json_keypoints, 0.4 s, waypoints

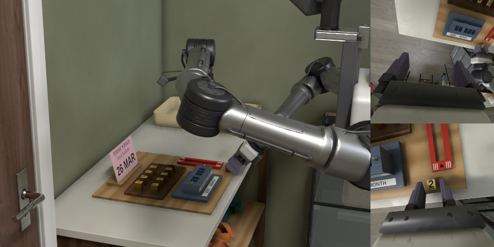R 443 -311 35, 66 -1 -75, -2 -100 0, 34. L 479 3 297, 0 0 -100, 0 -100 0, 94. Camera 91 1529 815, 25 -91 -32, -96 -27 1
{"right": {"points": [363.8, -309.5, 125.3, 443.0, -283.6, 34.8, 442.1, -337.4, 34.7]}, "left": {"points": [478.9, 2.9, 417.2, 478.9, -54.2, 297.2, 478.9, 59.8, 297.1]}}

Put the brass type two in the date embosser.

{"right": {"points": [365.0, -309.4, 151.1, 444.1, -284.3, 60.4, 442.3, -338.1, 59.9]}, "left": {"points": [478.9, 2.9, 417.3, 479.0, -54.2, 297.3, 478.9, 59.8, 297.3]}}
